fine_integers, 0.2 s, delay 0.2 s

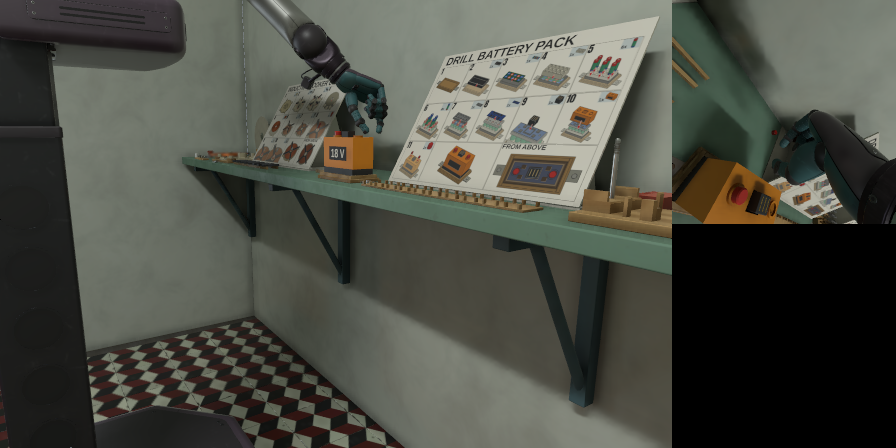R 581 18 914, -1 -47 -88, 100 -2 0, 11, tips 15 29 124, 15 65 125, 7 44 74, -10 40 66, -21 39 59. Base. Camera -66 -871 907, 52 83 -19, 85 -53 0
58077,1838,91427,19748,19273,-4860,1056,1519,2880,12400,1542,6475,12490,662,4398,7385,-979,4002,6608,-2136,3873,5944,0,0,0

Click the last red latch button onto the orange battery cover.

66594,-2982,86063,18524,18321,-6339,1180,1530,2806,12387,1547,6614,12506,658,4395,7396,-983,4027,6587,-2126,3929,5983,-2,10,0
